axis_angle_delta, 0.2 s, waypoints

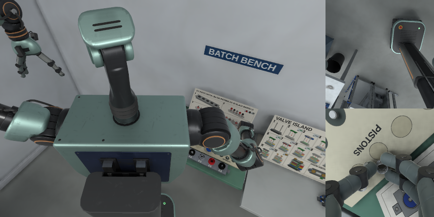R 350 -569 829, 0 0 -100, 96 30 0, 6, tips 0 -12 146, 12 9 147, -12 13 147. L 339 391 1446, 0 0 -100, 0 -100 0, 126, tips 0 75 145, 12 -74 147, -12 -74 147. Base. Camera -235 -92 1882, 66 0 -75, 0 -100 1

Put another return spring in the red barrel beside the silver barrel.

right position: 0.0 0.0 2.0; gripper: 0.1; thumb: 0.0 0.5 -0.2; index: 0.0 -0.2 -0.2; middle: 0.0 -0.4 -0.1
left position: 0.0 0.0 0.0
base: 0.0 0.0 0.0
